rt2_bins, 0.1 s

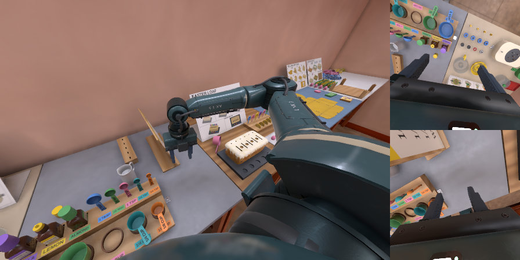R 391 -230 172, -1 1 -100, -35 -93 0, 55. L 421 332 401, -1 0 -100, 0 100 0, 110. Base. Head -40 38. Camera 97 -55 571, 61 -50 -61, -64 -77 0

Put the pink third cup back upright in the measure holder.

0 128 128 128 128 128 128 126 128 128 128 128 128 128 0 138 119 121 128 128
